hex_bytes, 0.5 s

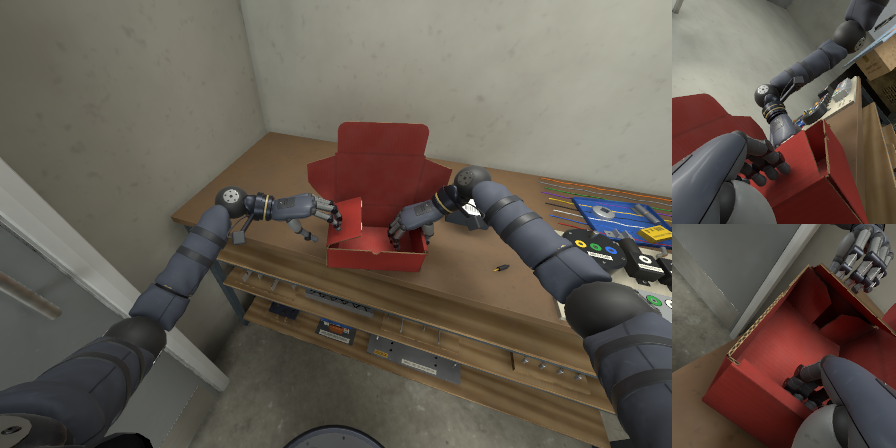R 199 528 452, 2 100 1, -100 2 3, 49, tips 15 14 124, 21 77 125, 4 78 125, -13 80 122, -27 82 109. L -27 459 434, 61 79 4, -79 61 -4, 57, tips 15 -11 125, 21 -82 126, 4 -85 125, -12 -85 122, -27 -86 110. Base. Head 8 45. Camera 1366, 0 71 71, 100 0 0

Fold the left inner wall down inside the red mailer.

80080080080080080072F8008008008008107FF7FD8157F98008008008008008007F46FB8AC7348508725AB7EC8AF80680B7AD8038037EB7FD800800800800800800800800800800800
